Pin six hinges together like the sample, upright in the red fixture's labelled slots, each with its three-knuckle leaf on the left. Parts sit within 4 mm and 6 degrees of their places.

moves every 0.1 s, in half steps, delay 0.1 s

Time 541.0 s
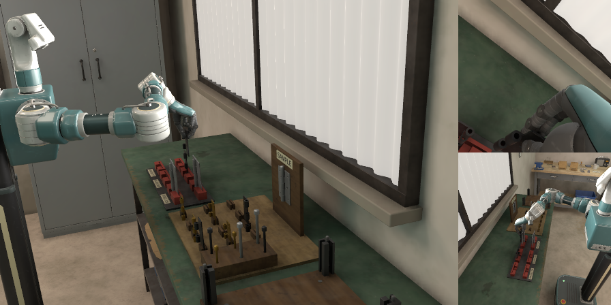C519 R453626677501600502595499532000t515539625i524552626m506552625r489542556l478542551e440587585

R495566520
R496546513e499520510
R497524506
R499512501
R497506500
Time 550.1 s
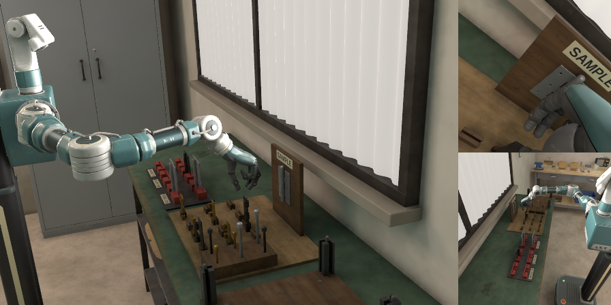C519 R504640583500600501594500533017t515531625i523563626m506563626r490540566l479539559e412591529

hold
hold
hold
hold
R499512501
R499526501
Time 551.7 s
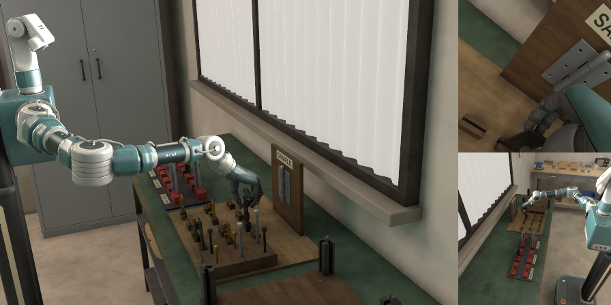C519 R504652583500600500595500533012t515534625i523561626m506561626r490540566l479539559e412594529

Rt500507500i500494500m500494500
Rt500506500i500494500m500494500
Rt500506500i500494500m500494500
Rt500504498i500498499m500499499
Rt501510496i499497498m500497497r500500499l500500499
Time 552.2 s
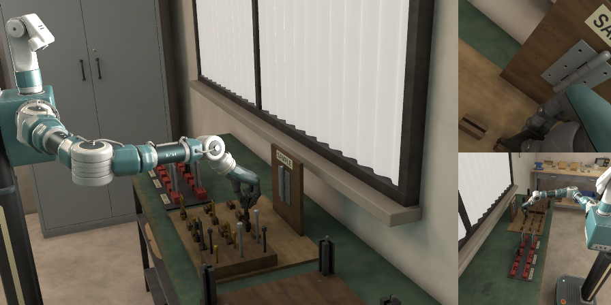C519 R504652583500600500595499533000t515539626i524554626m506554626r490540566l479539559e412594529

Rt501516493i498495497m500495496r500500497l500500497
Rt501516494i498493497m500493496
Rr500500497
Rr500500497l501501498
Rl501501498
Rr500500497l501501498
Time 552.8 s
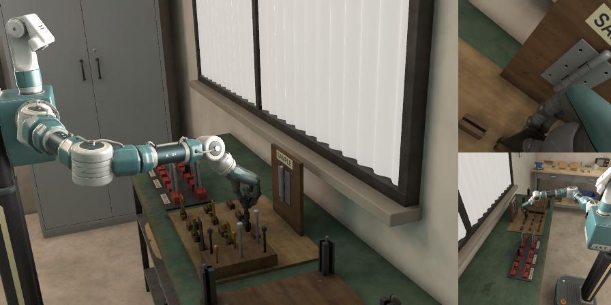C519 R504652583500600500595500533000t515541624i523555625m507555625r490540562l479540556e412594529

R499496501t502514495r500500497l500500498
hold
Rr500501497l500500498
R496496502
hold
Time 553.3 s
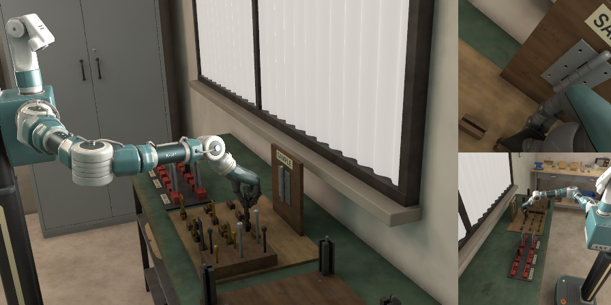C519 R504652583500600500595500533000t515541624i523555625m507555625r490540558l479540553e412594529

R497486500r500501499l500501499
R497468500
R497456503
R497456503r499501499l500501499
R496470502499500501500
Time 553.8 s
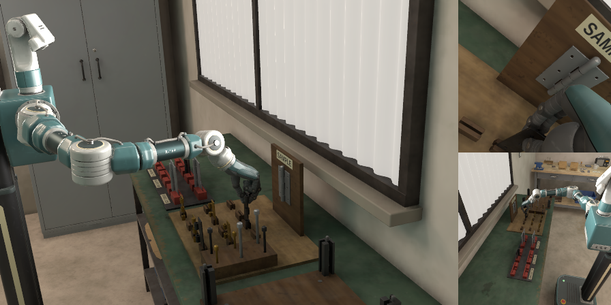C519 R504646583501600501595499533000t515541624i523555625m507555625r490541557l478541551e411593529

R497484500
hold
hold
hold
R497496503
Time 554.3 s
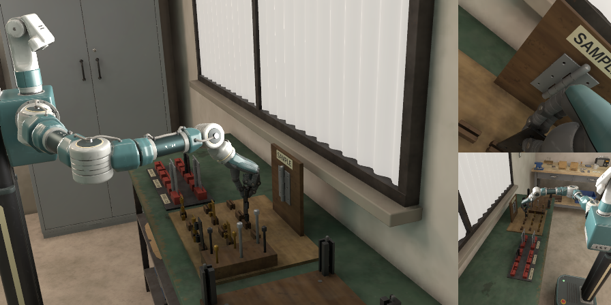C519 R504643582500600500595500533000t515541624i523555625m507555625r490542556l478542551e412592529

R492488509
R482470522
R468458544
R450454568
R438456584e509484505
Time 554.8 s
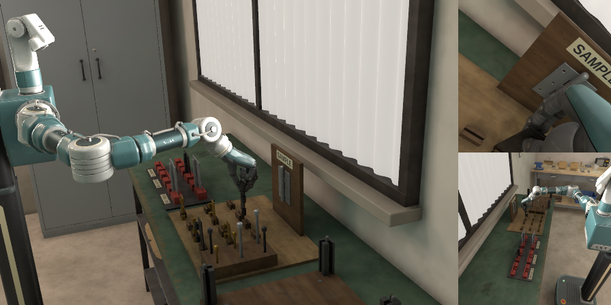C519 R501639587500600500595500532000t515541624i523555625m507555625r490542556l478542551e411591528

R435458590
R435460590499500499500
R434460592
R434460592
R434460589501500499500
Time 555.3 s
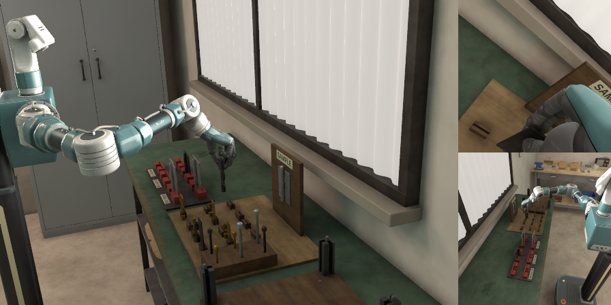C519 R484627611501600500595499533000t515541624i523555625m507555625r489542556l478542551e417588534

R434462589
R434460589
R434464592e542476558
R434472592499500499500
R433482593
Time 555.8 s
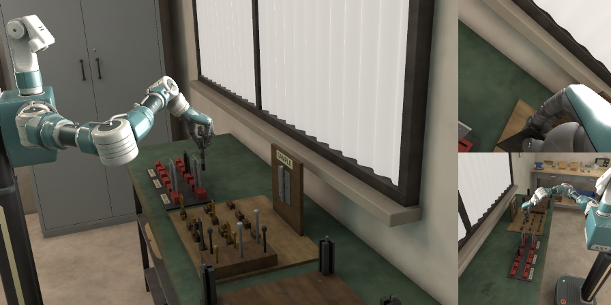C519 R469619632501600500595499532000t515541624i523555625m507555625r489542556l478542551e425585544

R431492594
R431496594501498499500
R431498594
R430498593e529484601
R430500596
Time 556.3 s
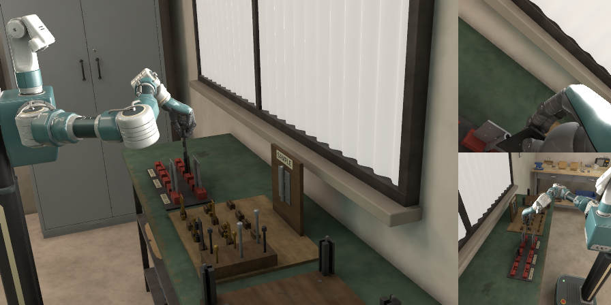C519 R450617658503600500594497533000t515541624i523555625m507555625r490542556l478542551e437581571

R434512592
R438534584499500499500
R443554576
R447570571501500499500e500530585
R451574564
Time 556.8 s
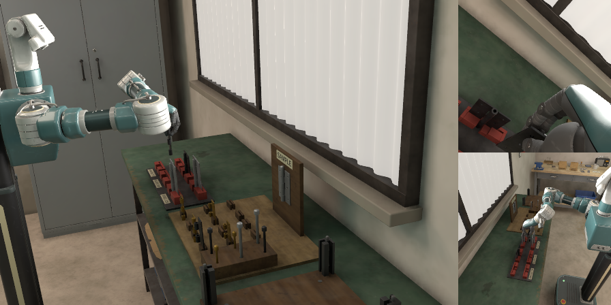C519 R434625680503600499594497533000t515541624i523555625m507555625r489542556l478542551e440584596

R458570554
R468558541
R481546526
R491530513
R496518504
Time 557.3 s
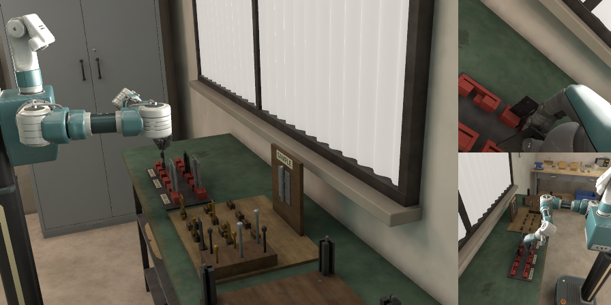C519 R427640691503600500594497533000t515541624i523555625m507555625r490542556l478542551e438592608

R497508500
R497506500
hold
R499502501
hold
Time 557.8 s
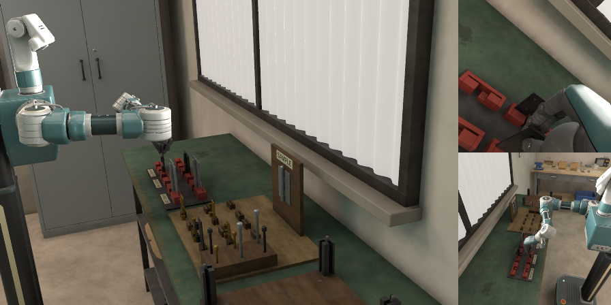C519 R427643691503600500594497533000t515541624i523555625m507555625r490542556l478542551e438593608

R497500500
hold
hold
hold
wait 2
R499500501
